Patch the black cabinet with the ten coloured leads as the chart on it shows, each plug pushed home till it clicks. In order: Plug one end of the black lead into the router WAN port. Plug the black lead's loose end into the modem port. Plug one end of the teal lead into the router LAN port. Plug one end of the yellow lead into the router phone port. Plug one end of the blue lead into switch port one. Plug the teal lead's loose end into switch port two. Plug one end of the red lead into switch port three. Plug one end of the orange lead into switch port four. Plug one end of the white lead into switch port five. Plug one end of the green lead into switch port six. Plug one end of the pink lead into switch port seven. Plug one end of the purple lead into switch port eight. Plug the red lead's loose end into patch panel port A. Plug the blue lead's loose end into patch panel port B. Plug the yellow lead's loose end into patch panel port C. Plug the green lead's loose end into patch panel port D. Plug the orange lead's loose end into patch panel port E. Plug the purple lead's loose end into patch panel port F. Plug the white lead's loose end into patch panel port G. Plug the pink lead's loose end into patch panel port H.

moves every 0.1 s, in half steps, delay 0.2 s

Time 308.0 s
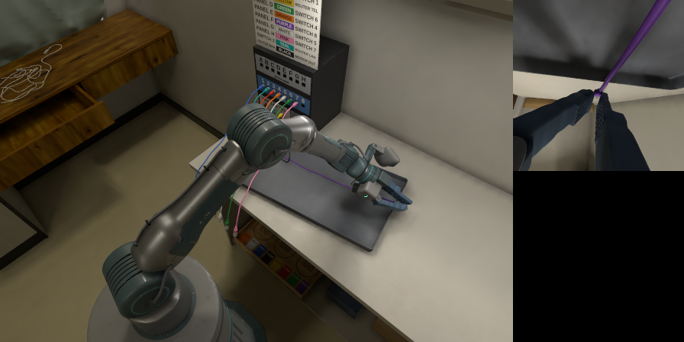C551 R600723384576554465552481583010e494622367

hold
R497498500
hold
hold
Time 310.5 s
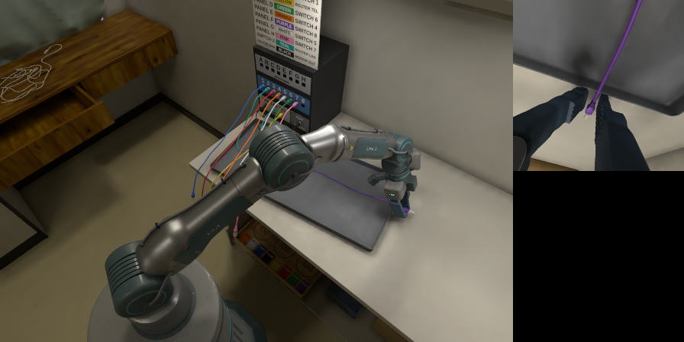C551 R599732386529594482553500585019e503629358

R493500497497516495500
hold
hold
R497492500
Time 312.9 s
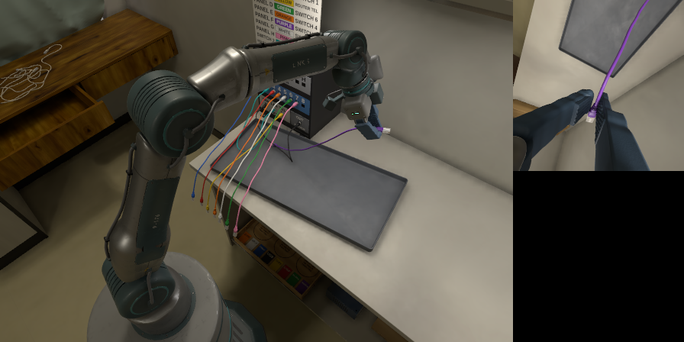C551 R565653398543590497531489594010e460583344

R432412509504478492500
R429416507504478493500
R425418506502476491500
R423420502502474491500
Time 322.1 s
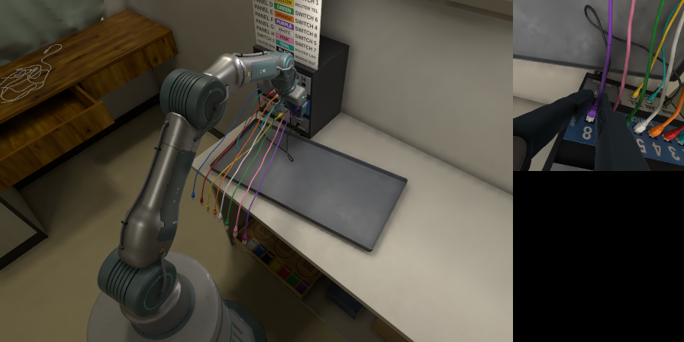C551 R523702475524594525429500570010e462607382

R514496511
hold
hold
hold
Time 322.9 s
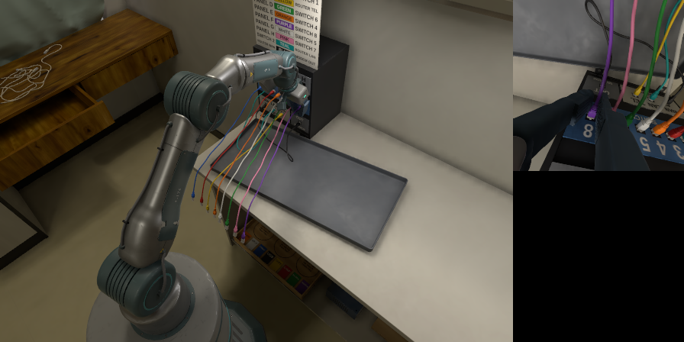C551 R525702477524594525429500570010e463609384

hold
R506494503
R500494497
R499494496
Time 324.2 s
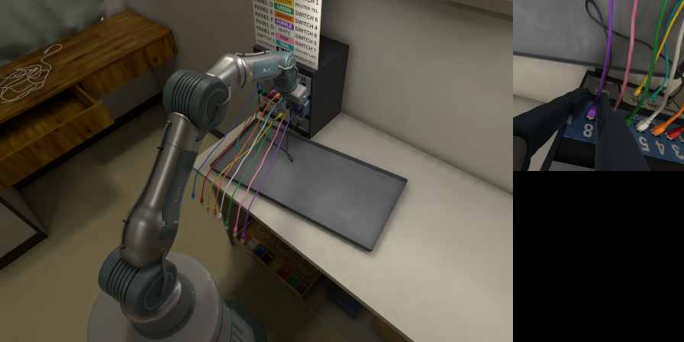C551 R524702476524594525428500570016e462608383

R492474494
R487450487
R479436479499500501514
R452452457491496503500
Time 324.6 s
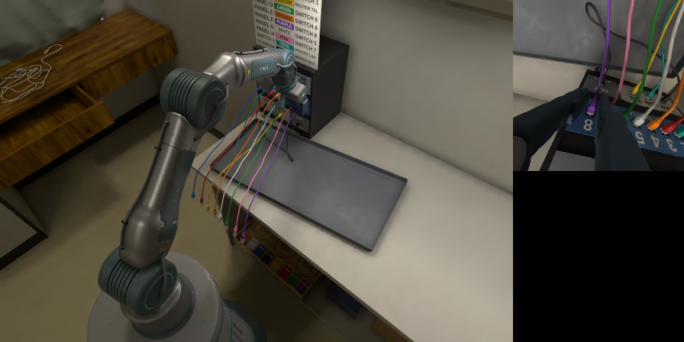C551 R523699476524594525428500570016e461606382

R427480440484492504500
R411494433480488502500
R407498433479484500500
R406498433479480497500
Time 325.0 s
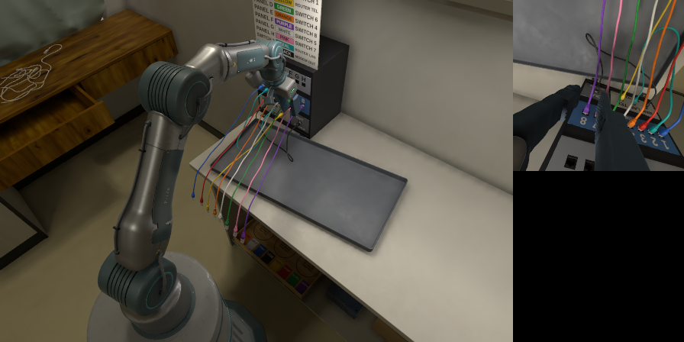C551 R512691467522596520426503567030e455597375

R405498434479478496500
R405498435479476495500
R405498437479472492500
R407498438477466488500
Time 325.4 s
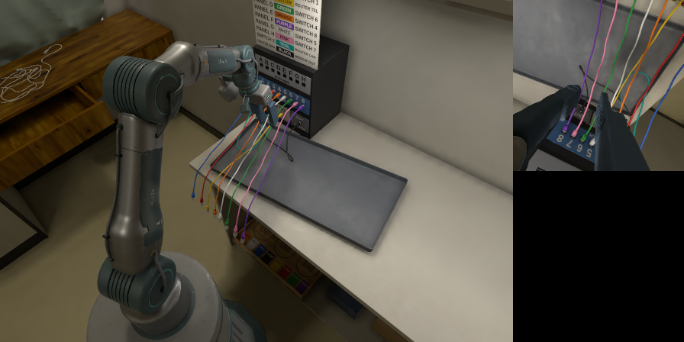C551 R492691453523597509417514554030e445589368

R406498441477462485500
R407502445476456484500
R408508447473452481500
R409516450473450479500
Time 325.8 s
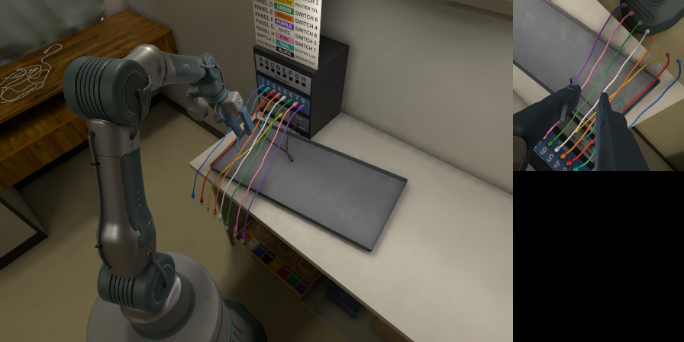C551 R472691441531595501409530528030e434582360

R412522454475448479500
R419526460475448479500
R424530464475448478500
R430534468475448480500
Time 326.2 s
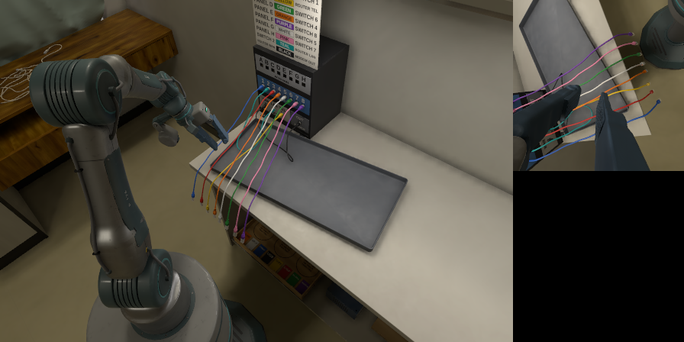C551 R453695432547588498412546486030e423580356

R433534470477448479500
R439534473477448477500
R445536476478448476500
R453538481478448478500
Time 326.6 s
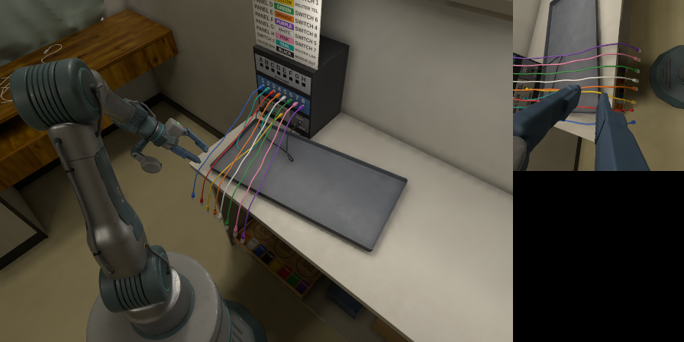C551 R438702425561579504435553446030e414581358

R459538482478450476500
R465540485479450476500
R472542488478448477500
R480544490476448476500
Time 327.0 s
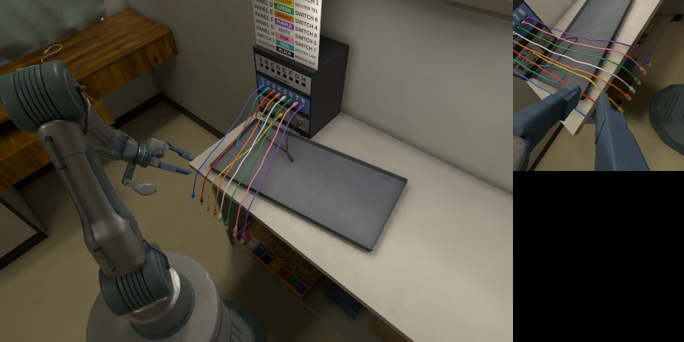C551 R428711422571569517471551419030e403585362

R486546492475450475500
R491554495475450476500
R494560496475450477500
R493570495473450479500
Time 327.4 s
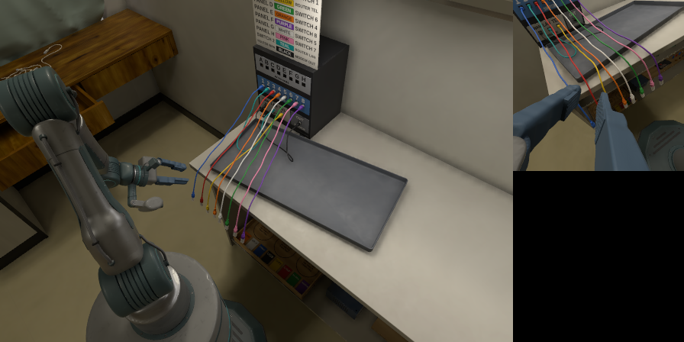C551 R424721420573560533513536408030e393591369

R492576497471450480500
R492584497469450483500
R494582498472454488500
R496554498481470493500
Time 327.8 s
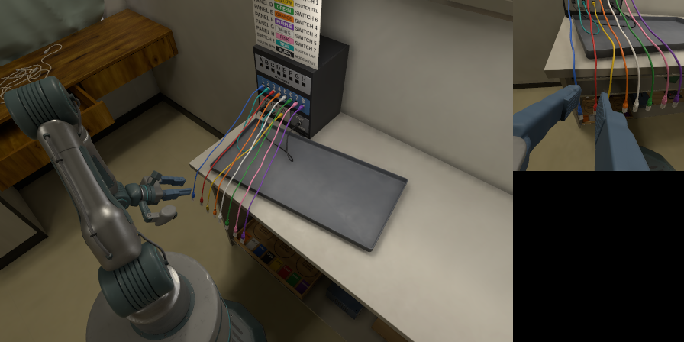C551 R422737420567557548550512415030e385603379

R498520499
hold
R500498497500500500500
hold
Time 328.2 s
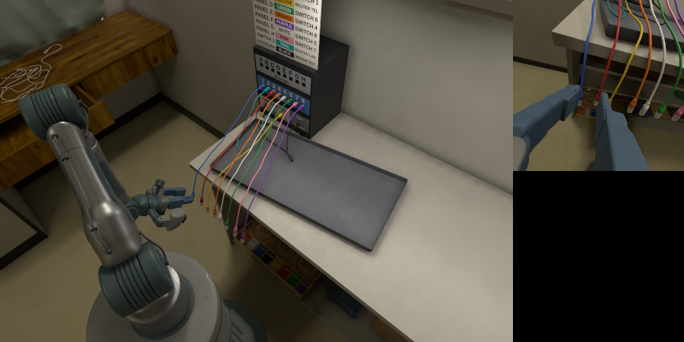C551 R422747420561560552565500424030e381612387

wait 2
R519510503495496506489
R535524509489494509500
R543530511489494509500
R536528514492494509500
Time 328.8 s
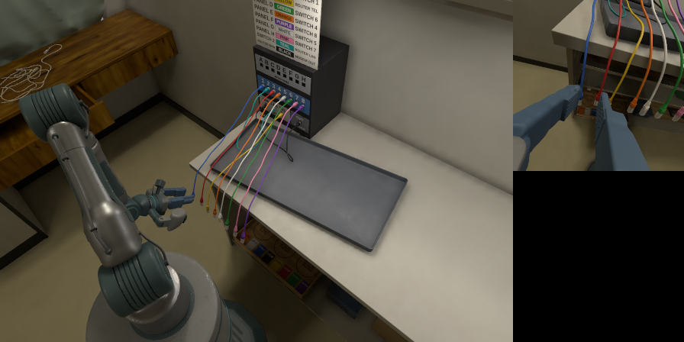C551 R423748420559561552566500425030e383612388

R526524513
R519518512
R514516511
R513514513
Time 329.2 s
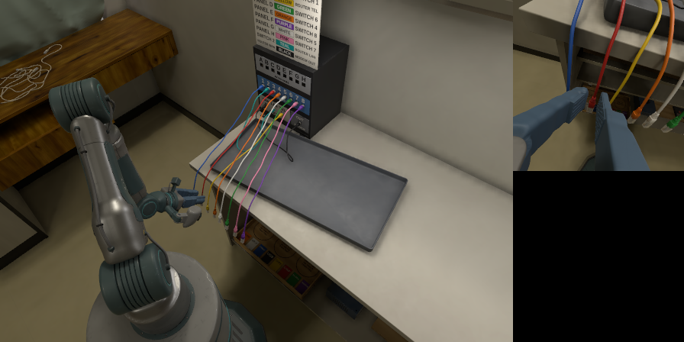C551 R431754424553568550569499428019e394615395

R507508510
hold
R499498499
R499498499500500500481
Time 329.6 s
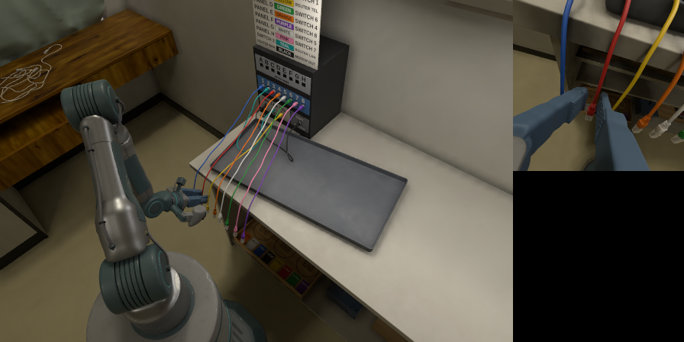C551 R433758426553568550569499428019e397618398

hold
hold
hold
hold
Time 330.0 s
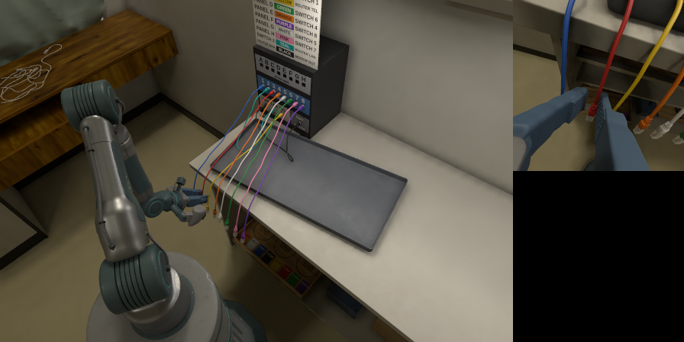C551 R433758427553568550569499428014e397618398

hold
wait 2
R500494497
R500484497e499490501
R500472497e499476501
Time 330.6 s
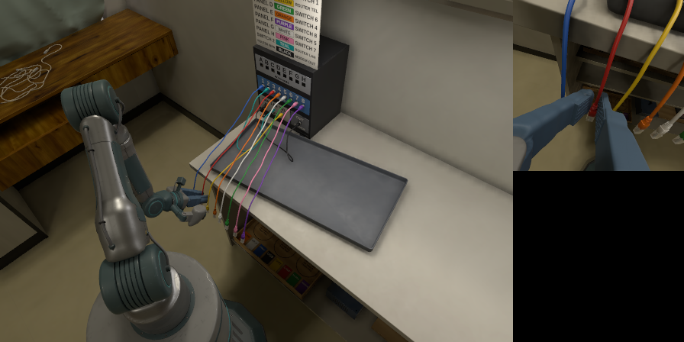C551 R433758427553568550569499428010e397618398

R501460499e499464501
R501450499e500454497
R500442497e500446494
R500444497e499450496
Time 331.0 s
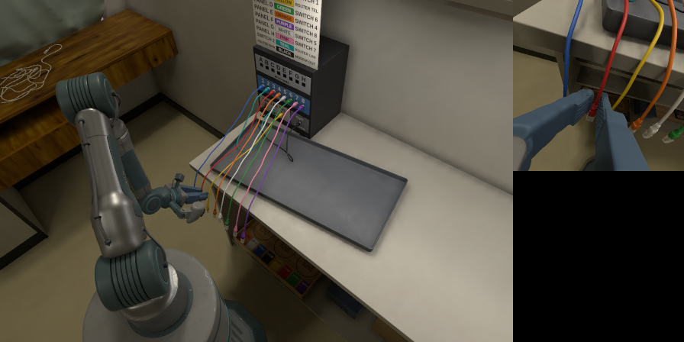C551 R433751427553568550569499428010e397613398

R499448499e499454499
R500452500e499458501
R500452500e499456501
R500452497e500456500
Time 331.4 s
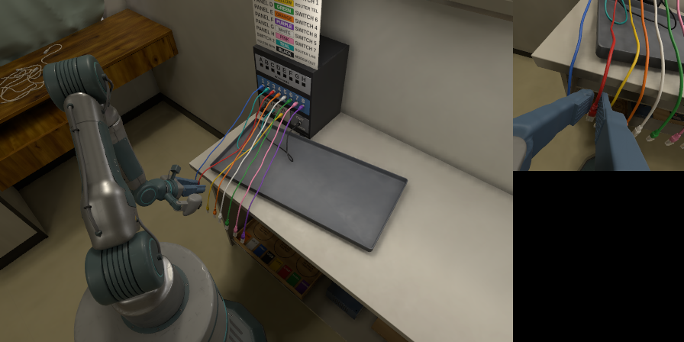C551 R433740427553568550569499428010e397602397

R500454497e499458501
R500454497e499460501
R501454499e499458501
R500452497e500458500
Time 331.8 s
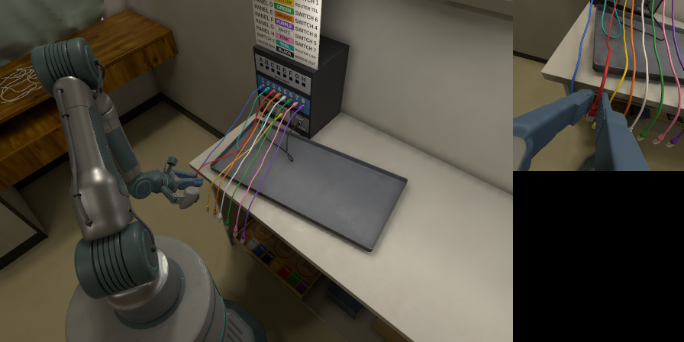C551 R433731427553568550569499428010e397592397

R500456497e497462503
R500468497e496472510
R501482499
hold
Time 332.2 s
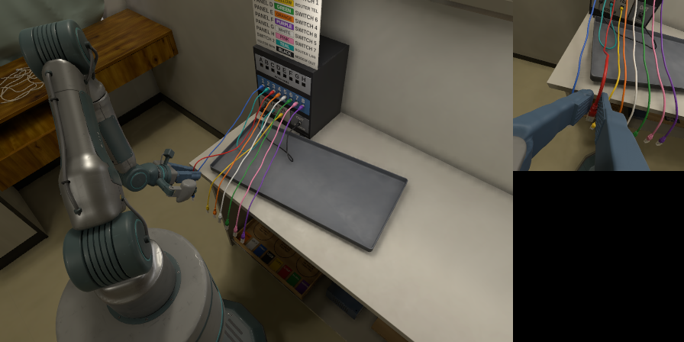C551 R433721426553568550569499428010e397583397

R500496497
hold
hold
hold
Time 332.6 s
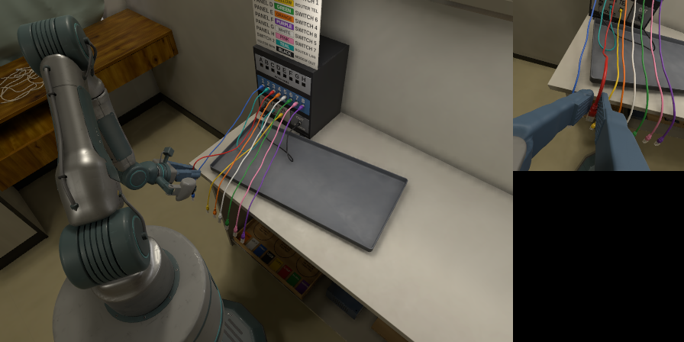C551 R433721427553568550569499428010e397581398

R506476506511522505500
R513456513524542512500
R515448517529550515500
R515450518528550516500
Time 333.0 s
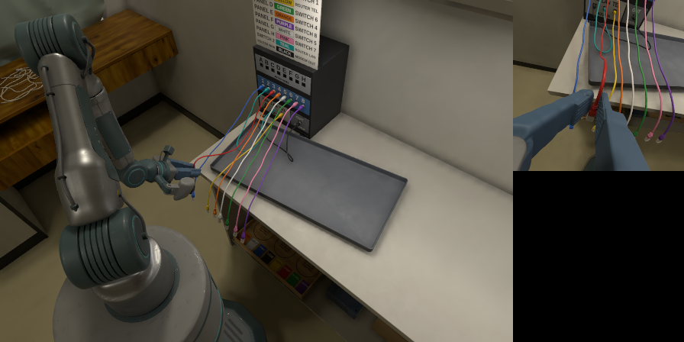C551 R434718428557567548561505421010e397580397

R515450518528550517500
R515452517529550518500
R515454517529550520500
R516454519530548519500
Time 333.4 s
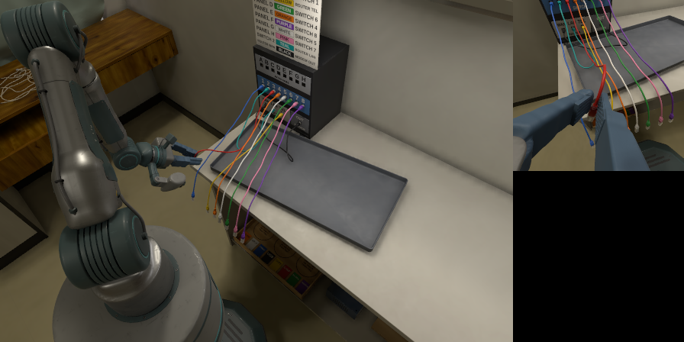C551 R437708432565565539527529408010e399572391

R515454519529548520500
R516456520528548519500
R515458521529548521500
R515458524530546521500
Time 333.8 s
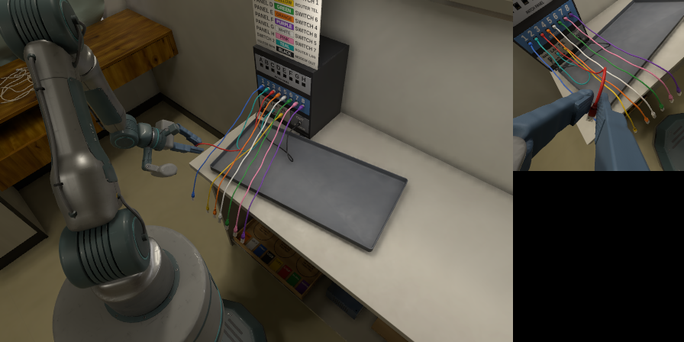C551 R440698436567568529488549414010e403565386

R517460525529546520500
R518462524529546522500
R519464527529548522500
R519464528528548523500
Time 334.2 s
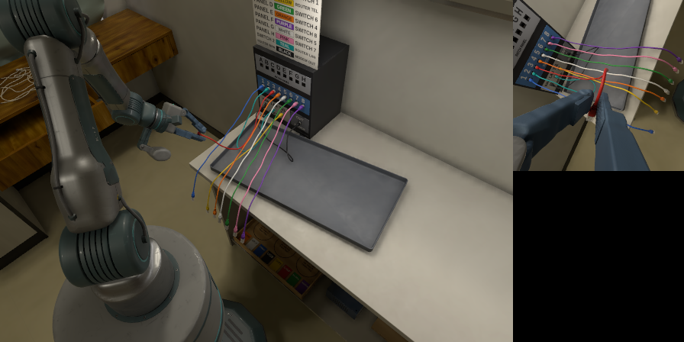C551 R444690442565573521452561437010e409560382

R520466533528548524500
R521470535526546524500
R522474538525546524500
R524478542526546526500
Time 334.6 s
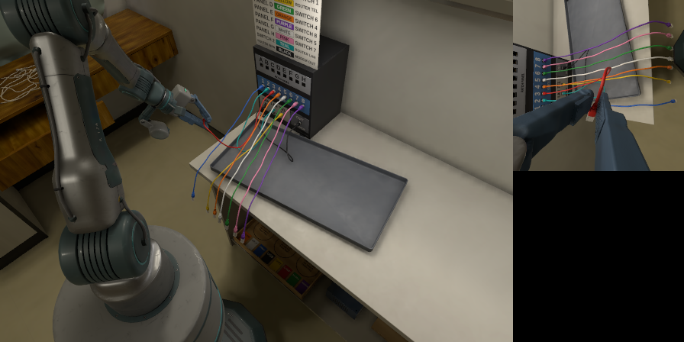C551 R448684449558580514425560472010e415557380

R528484546526548525500
R531488551526548525500
R536492562526546526500
R542492574527546525500
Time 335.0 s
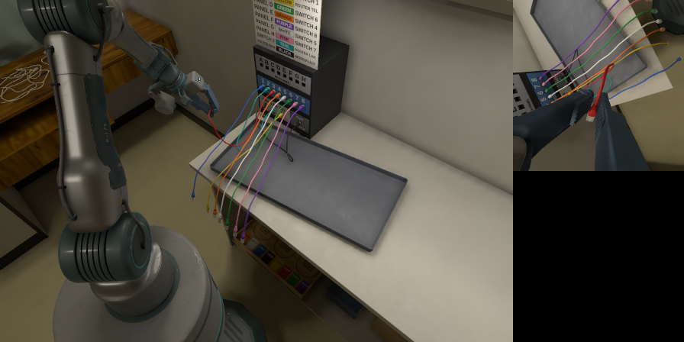C551 R453680459547588511412546512010e421558381

R549492582527542525500
R552492587528538523500
R554490588527534519500
R555492588526528516500
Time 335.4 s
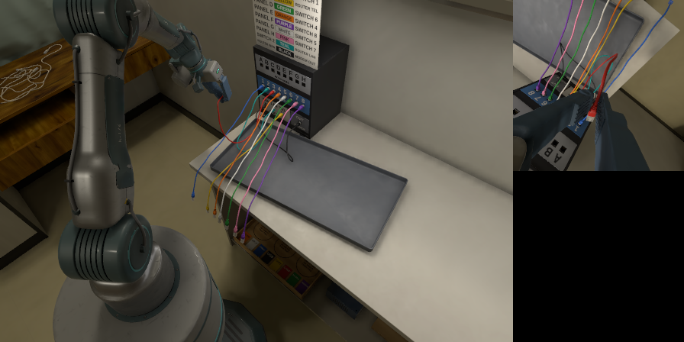C551 R463679476534593514415524547010e430563387

R557494587525524513500
R559494584523520511500
R551498564515512506500
R539502543
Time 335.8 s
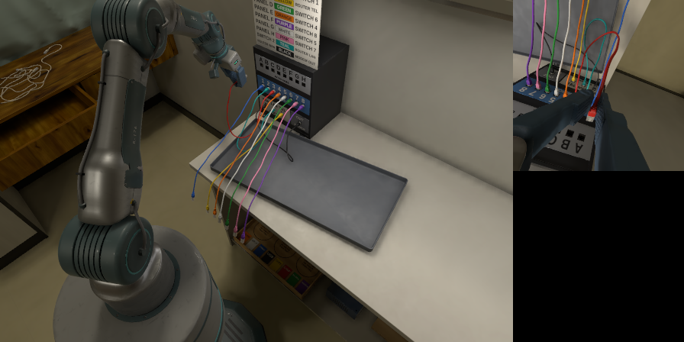C551 R475678495527593524426504567010e438573394

R521500519
R507498504
R501496499
hold
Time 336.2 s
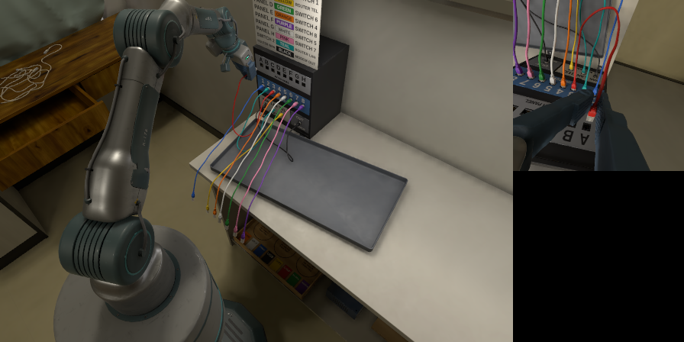C551 R482679503526593527428500570010e443581399

hold
hold
hold
R508496506501500504500
R515498516501500507500
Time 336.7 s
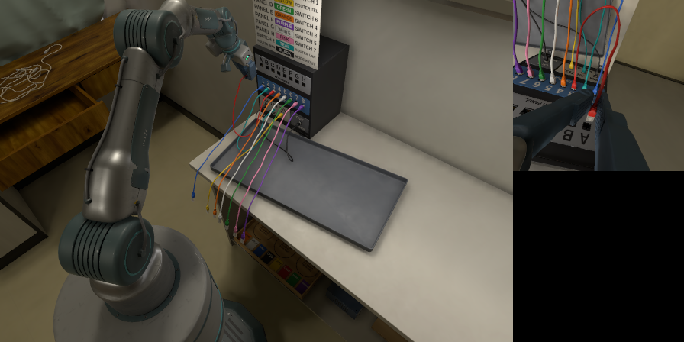C551 R482679503527592527428500570010e443582399

R520500517503500506500
R515498513
R510494507
R507496504
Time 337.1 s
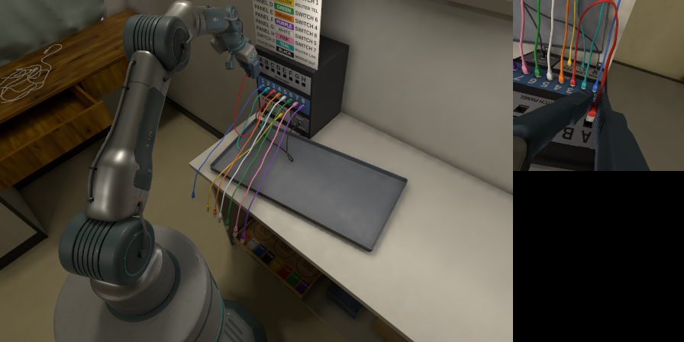C551 R485680507523593528428497570010e445585401

R507498504
R507496504
R506496503
R506496503
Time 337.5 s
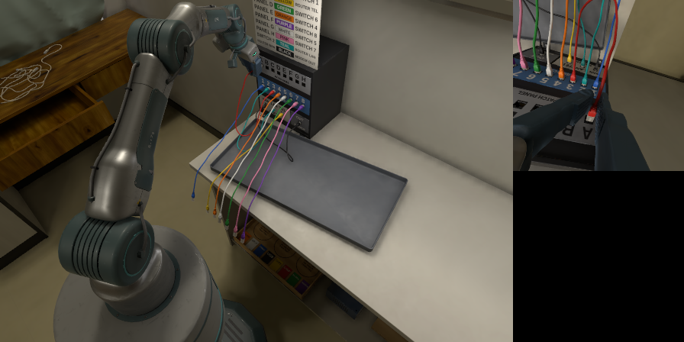C551 R487679509523593529428497570010e446588402

hold
R503496500500500500500
hold
hold
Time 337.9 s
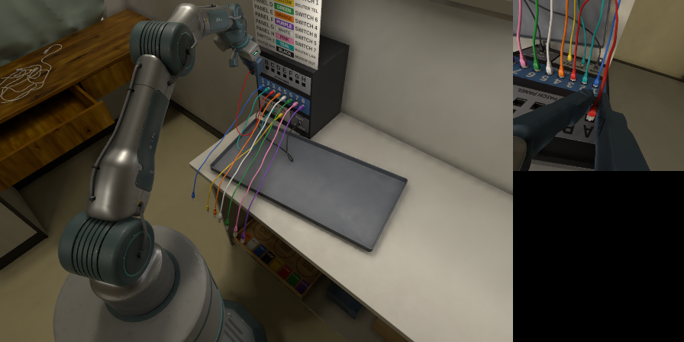C551 R488679509523593528428497570010e447589403

R504496501
R508496506
R513496510
R514496511
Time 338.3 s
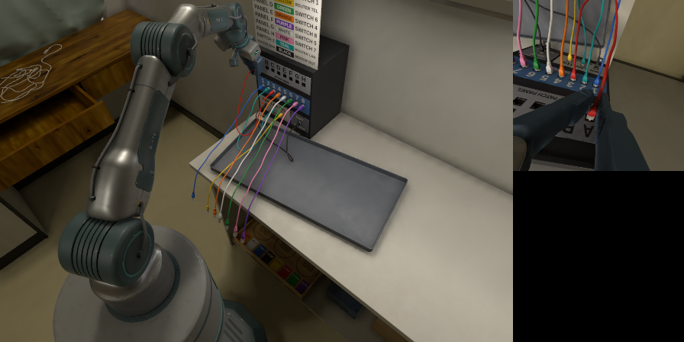C551 R488679510523593528428497570010e447590403

hold
hold
R507494504
hold
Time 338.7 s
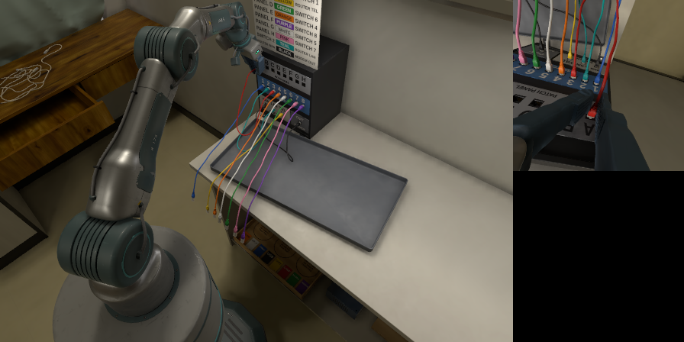C551 R489680511523593528428497570010e448593404

hold
R510494507
R513494510
R514494511
R513494510
R506494503
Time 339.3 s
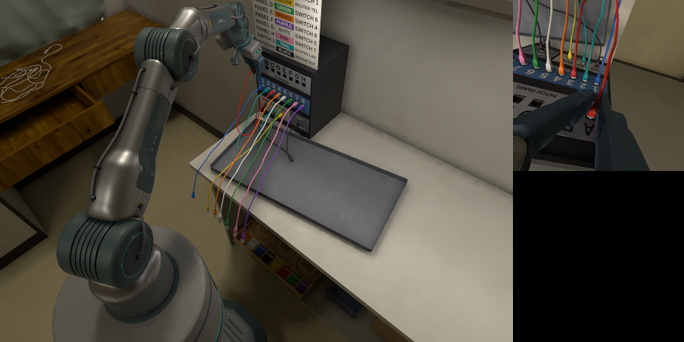C551 R489680511523593527429497570010e448594405

R500494497
R499494496
hold
R500494494
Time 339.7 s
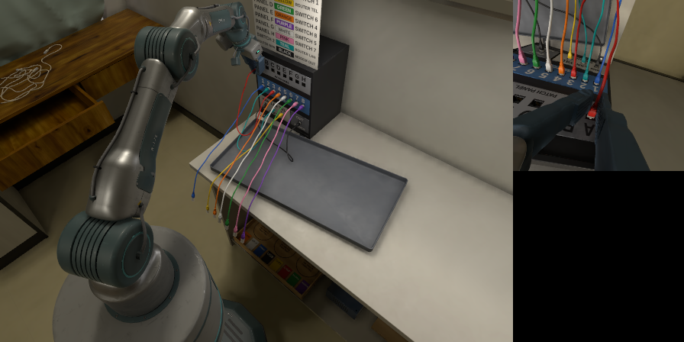C551 R489680511523593528428497570010e448593404

hold
hold
R500494494500502500510
R500494494500502500506
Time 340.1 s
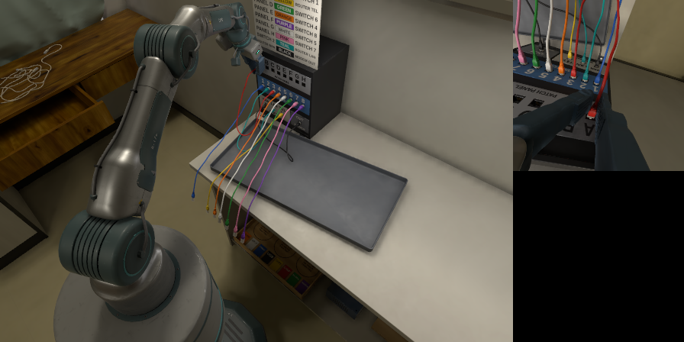C551 R489680511523593528428497569010e448592404

hold
R499494496
R499494496
R496484493
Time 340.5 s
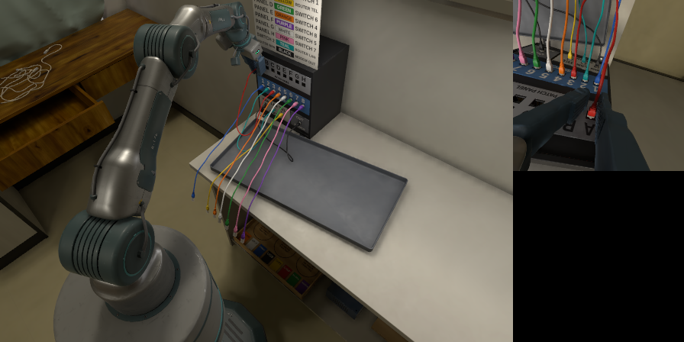C551 R489679511523593528429497570016e448592404

R493472490
R487450484
R482438476500498500514
R462460451492496500500
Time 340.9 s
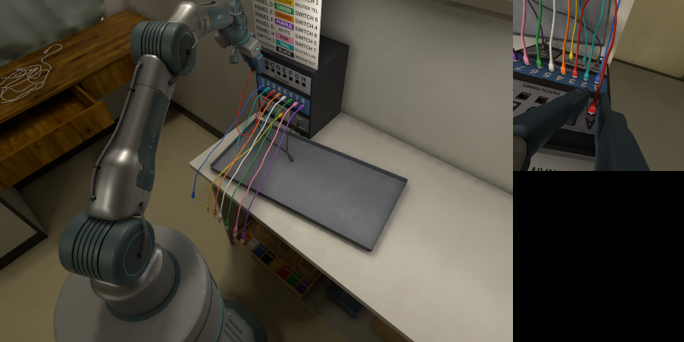C551 R488676510523593528429497570016e447590403

R444494426482492499500
R433518417475488497500
R433526415473484495500
R435530414472480492500
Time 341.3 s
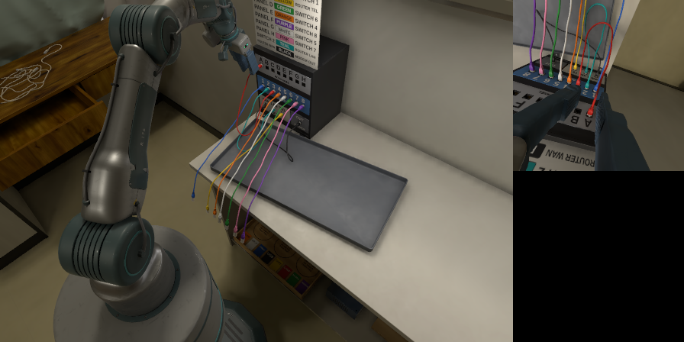C551 R479670499523595521426503567030e443578397

R434530412473478491500
R435532414473476489500
R437532414473472486500
R440534414471468484500
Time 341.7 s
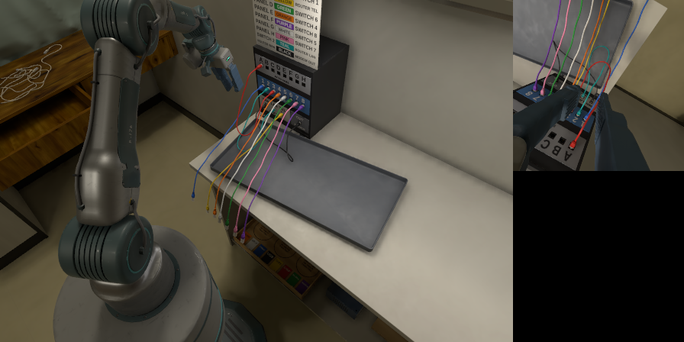C551 R465677481527596507417519553030e435571393

R442534417469464481500
R443536419468458478500
R448532424470454478500
R452530426471454477500
